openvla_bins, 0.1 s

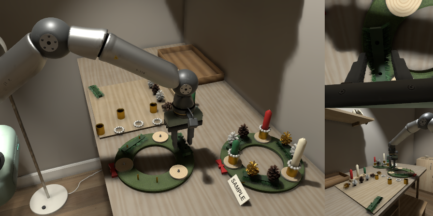R 65 112 937, 1 82 57, -95 19 -26, 41. Camera 1572, -1 -82 -57

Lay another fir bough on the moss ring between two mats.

128 129 129 128 127 127 84
